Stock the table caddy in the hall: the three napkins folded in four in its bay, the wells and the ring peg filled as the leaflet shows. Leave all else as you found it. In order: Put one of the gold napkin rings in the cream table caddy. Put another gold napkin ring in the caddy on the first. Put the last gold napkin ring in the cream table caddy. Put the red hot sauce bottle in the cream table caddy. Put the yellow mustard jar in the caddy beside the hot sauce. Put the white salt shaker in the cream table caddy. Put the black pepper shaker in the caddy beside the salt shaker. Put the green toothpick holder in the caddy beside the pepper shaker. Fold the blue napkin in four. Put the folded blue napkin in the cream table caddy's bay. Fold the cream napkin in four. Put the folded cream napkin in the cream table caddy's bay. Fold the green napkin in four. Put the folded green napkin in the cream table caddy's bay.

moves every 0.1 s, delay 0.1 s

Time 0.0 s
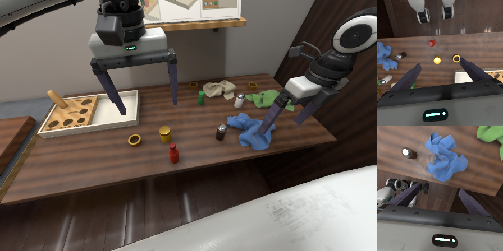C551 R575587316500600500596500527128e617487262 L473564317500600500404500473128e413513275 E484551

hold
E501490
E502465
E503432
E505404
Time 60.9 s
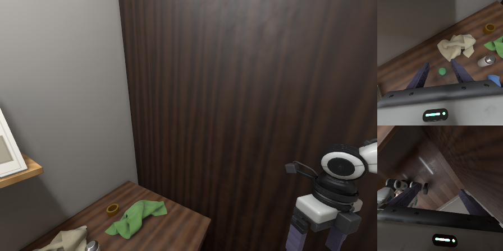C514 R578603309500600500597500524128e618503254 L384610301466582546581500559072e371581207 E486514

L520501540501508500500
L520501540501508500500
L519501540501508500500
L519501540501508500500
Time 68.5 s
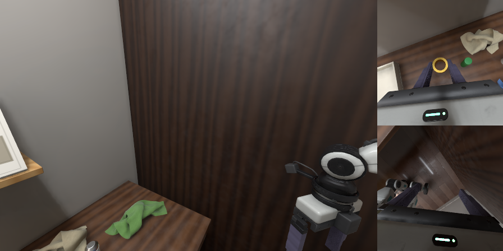C514 R578603309500600500597500524128e618503254 L367609269457583536565501576048e375520179 E486514

L478496460499491500500
L478497459500491500500
L477496459500491500500
L477496460499491501500
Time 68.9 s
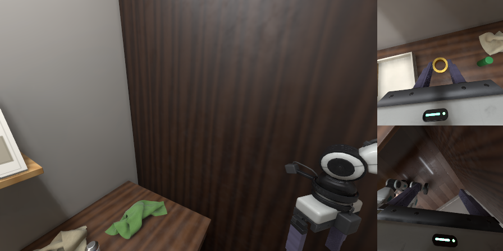C514 R578603309500600500597500524128e618503254 L358608253453583531555500583048e384510171 E486514

L478496460499491501500
L478496460499491500500e525483489
L478495460499491500500e523488488
L478496460499491500500e520498482
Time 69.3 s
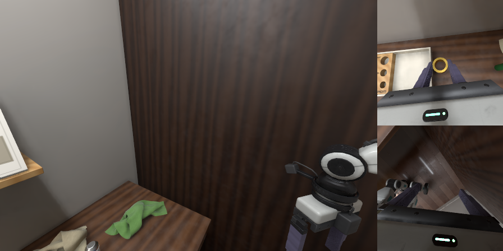C514 R578603309500600500597500524128e618503254 L348606236449582524543501590048e395502163 E486514

L478496460500491500500
L478496460500491500500
L478496460499491501500e515500488
L478495460499491501500e513524469
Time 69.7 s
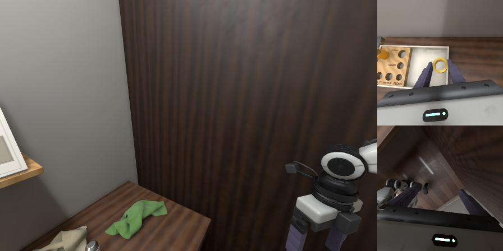C514 R578603309500600500597500524128e618503254 L337604215446583516529501596048e406501155 E486514

L482497466500492500500e511542459
L487498474500494500500e509547463
L489498479499495501500e507554468
L490498481499495500500e506565471
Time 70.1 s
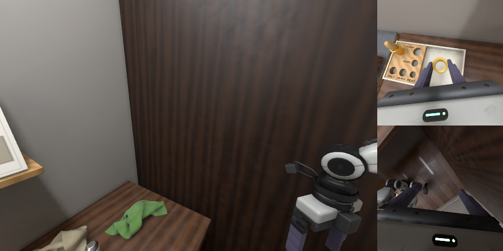C514 R578603309500600500597500524128e618503254 L330603203444582511520501598048e409515142 E486514

L490498482500496500500e505574478
L490498483500496500500e502579487
L491498484499496500500e498580499
L491498485499496501500e496579510
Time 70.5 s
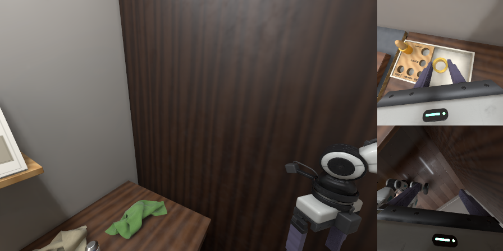C514 R578603309500600500597500524128e618503254 L326602195444582507514501599048e412547132 E486514

L490498485500496501500e495570518
L484498478500494500500e494541515
L476498471500492500500e493511507
L470496469500492500500e490496503
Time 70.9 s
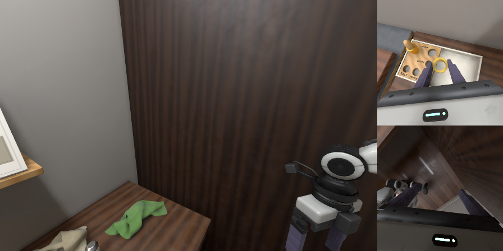C514 R578603309500600500597500524128e618503254 L321602187443582503507501600048e410575137 E486514

L466495470500492501500e486493505
L465496471499492501500e484493506
L465496471499492501500e483492507
L465495471499493502500e482491508
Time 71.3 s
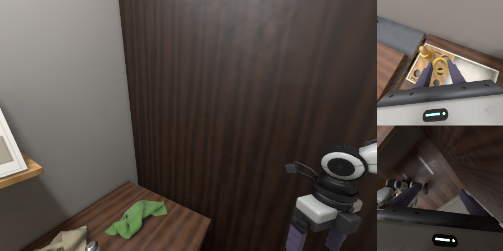C514 R578603309500600500597500524128e618503254 L307601173444583496495501600048e404572140 E486514

L465496472500493502500e482491509
L468499475500493501500e482492510
L472501478499494501500e484493510
L480502485499495502500
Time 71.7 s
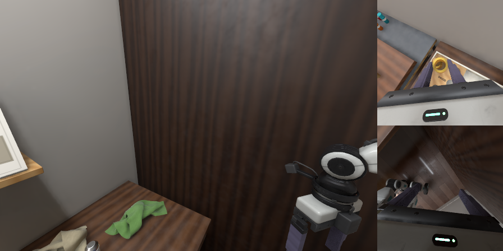C514 R578603309500600500597500524128e618503254 L292600161445583490484501599048e396569144 E486514

L489503492
L495502497
L499501499
L500500500
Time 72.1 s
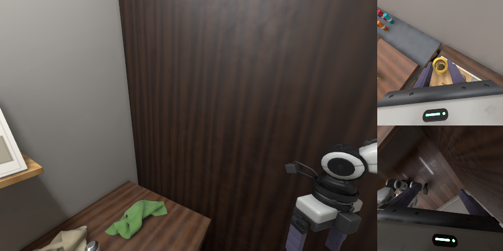C514 R578603309500600500597500524128e618503254 L286601157444582487480502598048e393568146 E486514

hold
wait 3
L500501500
L500503500
L501505499501499500500
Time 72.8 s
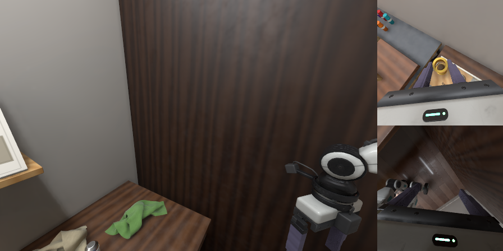C514 R578603309500600500597500524128e618503254 L286602157444582487480502598048e393568146 E486514

L501505499
L501505499501500500500
L501504499
hold
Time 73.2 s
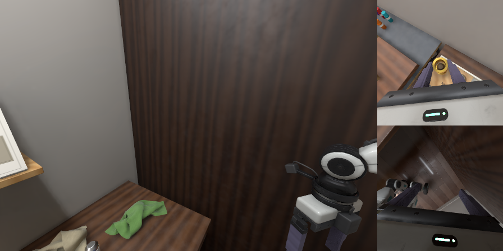C514 R578603309500600500597500524128e618503254 L286604156444582488480500598048e394569146 E486514

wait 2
L500500500
L500501500
L500502500
L500504500
L500505500
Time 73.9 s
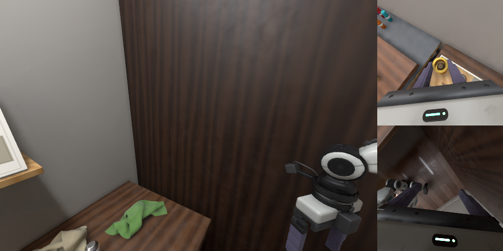C514 R578603309500600500597500524128e618503254 L286605156444582488480500598048e394569146 E486514

L500505500
L500505500
L500505500
L500505500
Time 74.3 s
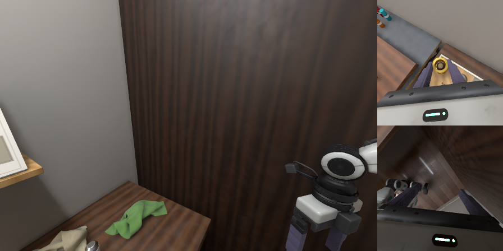C514 R578603309500600500597500524128e618503254 L286607156444582488480500598048e395570145 E486514

L500505500501500501500
L500505500
L500505500500500500500
L500506500
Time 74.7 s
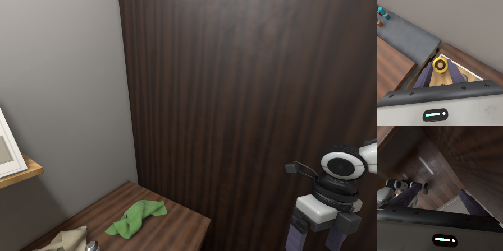C514 R578603309500600500597500524128e618503254 L286610156444582489480499598048e395571145 E486514

L500506501
L500505500
L500505500e501505501
L500505499e501506502
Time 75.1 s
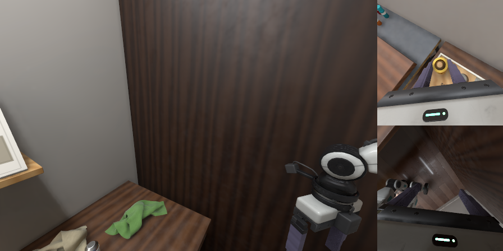C514 R578603309500600500597500524128e618503254 L286612156444582488480500598048e396571145 E486514

L500505500
L500505500
L500505500
L500504500
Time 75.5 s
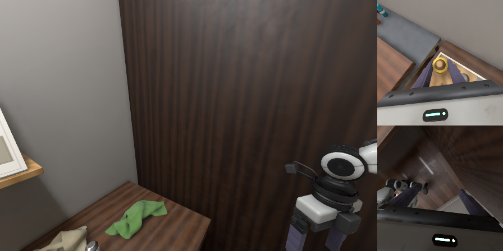C514 R578603309500600500597500524128e618503254 L286615156444582488480500598048e396573146 E486514

L500503500
L500504500
hold
hold
L499501500500500500500
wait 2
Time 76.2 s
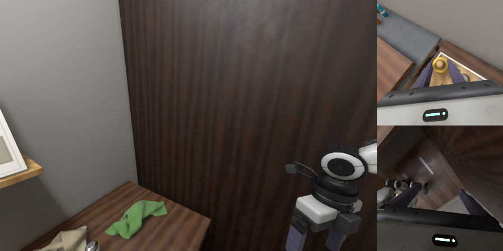C514 R578603309500600500597500524128e618503254 L286615156443581488479500598048e396573146 E486514

hold
L500500500
hold
hold
hold
L500500500500500500522
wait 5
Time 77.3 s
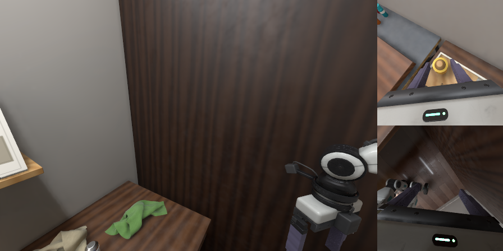C514 R578603309500600500597500524128e618503254 L286615156443581488479500598070e396573146 E486514

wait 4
L503498501
L507494501500500499500
L514487503501501498500
L520482506501502498500
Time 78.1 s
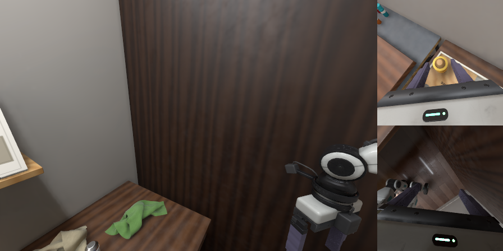C514 R578603309500600500597500524128e618503254 L289613157444582488480500598070e397573145 E486514

L527481508500505496500
L532483510500507494500e512497491
L536487512500509492500e512498492
L538490513501511491500e512497492
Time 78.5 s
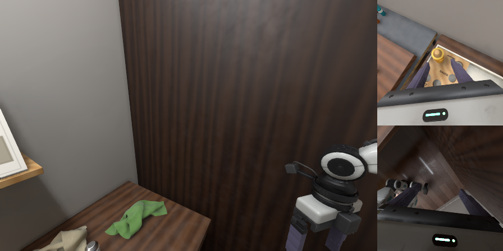C514 R578603309500600500597500524128e618503254 L303604161450586494490501599070e403571140 E486514

L539491513501512491500e512496492
L539491513501511491500e510495493
L536492513500510491500e509495494
L532493512500510492500e506496496
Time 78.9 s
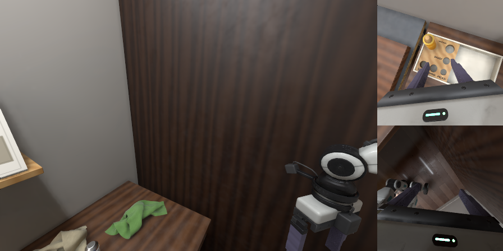C514 R578603309500600500597500524128e618503254 L318600166459591501505501600070e408570137 E486514

L524495508501507494500
L515497505501504496500
L507499503
L502499501500501499500
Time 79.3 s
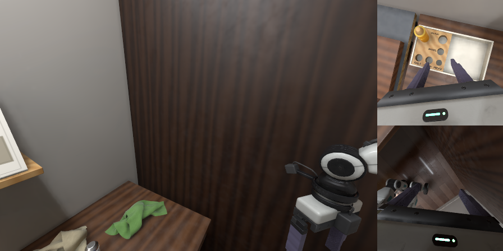C514 R578603309500600500597500524128e618503254 L327598169466594505514500599070e410569135 E486514

hold
L500500500
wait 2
L500500501
L499500502 B500500501
R499500501 B500500503
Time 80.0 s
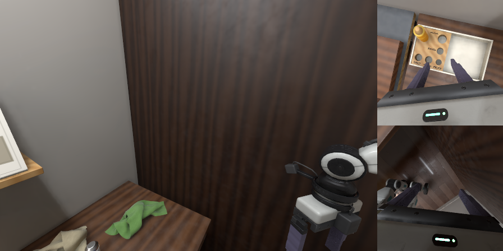C514 R578603309500600500597500524128e618503254 L328598169466594505514500599070e410568135 E486514

R498500502 L499500502 B500500504
R498500502500499500500 L500500503500501500500 B500500506
R498500501 L499500505 B500500507
R498500501 L499500507500501500500 B500500508
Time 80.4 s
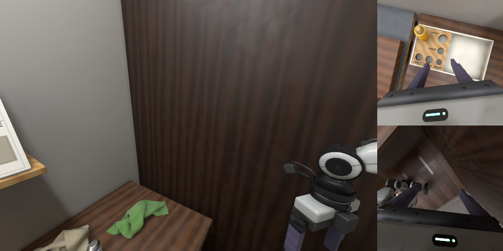C514 R577603309500600500597500525128e617503255 L327598170466594505515500599070e410568135 E486514

R498500501 L498500509500501500500 B500500509
R498500502500499500500 L498500510500502500500 B500500511
R497500502 L498500511500502500500 B500500512
R497500501 L498500513500502500500 B500500514
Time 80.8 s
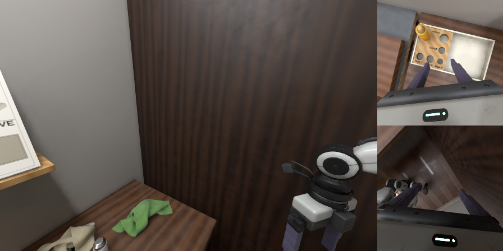C514 R576603310500600500597500526128e617503257 L326598175467594506517500598070e407567136 E486514

R498500502 L497501515500503500500e491501505 B500500515
R498500501500499500500 L497500516500503500500e490502506 B500500515
R499500501 L497500518500503500500 B500500516
R499500501 L498500520500503500500 B500500518
